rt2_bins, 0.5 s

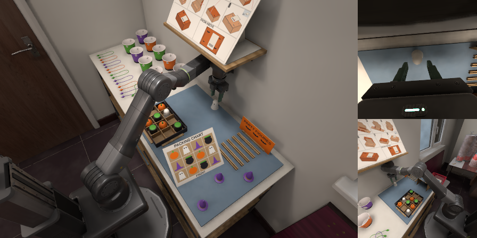R 760 123 99, 0 0 -100, 0 -100 0, 50. Base. Camera 184 -447 883, 31 55 -78, 84 -54 -4

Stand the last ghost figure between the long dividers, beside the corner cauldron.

0 128 128 111 128 128 128 139 128 128 128
